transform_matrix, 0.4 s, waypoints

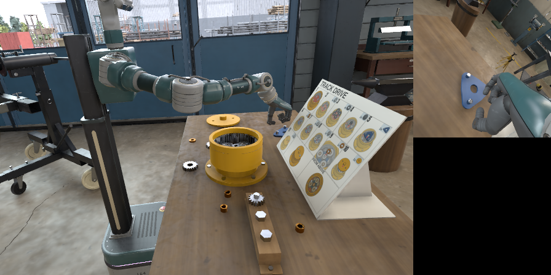R 708 -204 57, -2 1 -100, 98 17 -2, 17, tips 17 25 106, 17 70 107, 6 44 74, -10 40 66, -22 39 59. Base. Camera 293 -1157 453, 10 91 -40, 99 -13 -6
matrix: -0.172 0.985 -0.018 0.708 0.985 0.173 0.005 -0.204 0.008 -0.017 -1.000 0.057; gripper: 0.017; thumb: 0.017 0.025 0.106; index: 0.017 0.070 0.107; middle: 0.006 0.044 0.074; ring: -0.010 0.040 0.066; little: -0.022 0.039 0.059
base: 0.000 0.000 0.000

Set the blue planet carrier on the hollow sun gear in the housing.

matrix: -0.181 0.983 -0.011 0.716 0.983 0.181 0.001 -0.198 0.004 -0.011 -1.000 0.044; gripper: 0.018; thumb: 0.017 0.024 0.106; index: 0.017 0.071 0.107; middle: 0.006 0.044 0.075; little: -0.021 0.039 0.059
base: 0.000 0.000 -0.001
